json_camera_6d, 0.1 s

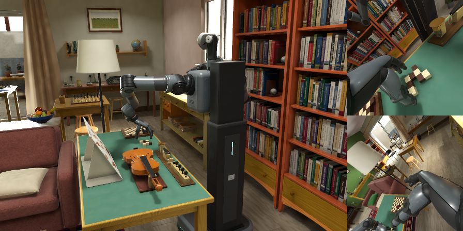R 143 -345 2151, -79 46 -41, -42 9 90, 96, tips 17 -13 122, 29 106 124, 6 107 125, -18 107 121. L -208 150 1908, 2 97 25, -99 5 -13, 80, tips 17 2 123, 28 -95 125, 6 -95 125, -13 -40 67. Camera 661, -2 -97 -25
{"right": {"position": [0.143, -0.345, 2.151], "rotation": [-0.451, -0.884, -0.121, -0.421, 0.091, 0.903], "gripper": 0.096, "thumb": [0.017, -0.013, 0.122], "index": [0.029, 0.106, 0.124], "middle": [0.006, 0.107, 0.125], "ring": [-0.018, 0.107, 0.121]}, "left": {"position": [-0.208, 0.150, 1.908], "rotation": [0.137, 0.248, -0.959, -0.990, 0.050, -0.128], "gripper": 0.080, "thumb": [0.017, 0.002, 0.123], "index": [0.028, -0.095, 0.125], "middle": [0.006, -0.095, 0.125], "ring": [-0.013, -0.040, 0.067]}}

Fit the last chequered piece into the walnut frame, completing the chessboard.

{"right": {"position": [0.143, -0.345, 2.151], "rotation": [-0.451, -0.884, -0.121, -0.421, 0.092, 0.902], "gripper": 0.096, "thumb": [0.017, -0.013, 0.122], "index": [0.029, 0.106, 0.124], "middle": [0.006, 0.107, 0.125], "ring": [-0.018, 0.107, 0.121]}, "left": {"position": [-0.208, 0.158, 1.910], "rotation": [0.128, 0.249, -0.960, -0.992, 0.048, -0.120], "gripper": 0.080, "thumb": [0.017, 0.002, 0.123], "index": [0.027, -0.095, 0.125], "middle": [0.006, -0.095, 0.125], "ring": [-0.013, -0.040, 0.067]}}
